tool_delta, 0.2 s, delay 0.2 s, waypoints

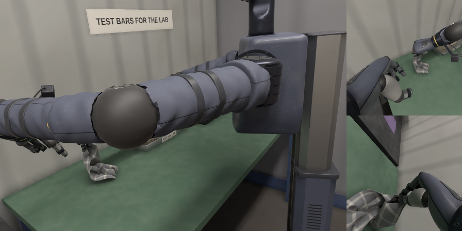R -375 387 875, -41 85 34, -82 -17 -55, 0, tips 15 41 126, 19 53 126, 6 45 63, -10 43 56, -22 42 51. L -345 278 637, 35 86 38, 62 9 -78, 21, tips 15 -22 124, 15 -73 125, 6 -43 74, -10 -40 66, -21 -39 59. Base. Camera 530, -3 31 95, 100 9 0

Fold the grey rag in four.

R464485442506514512500t501517495i501485494m500500500r500500500l501500500 L520495504501504501501t500500500i500501500m500500500r500500500l501500499 B499500500
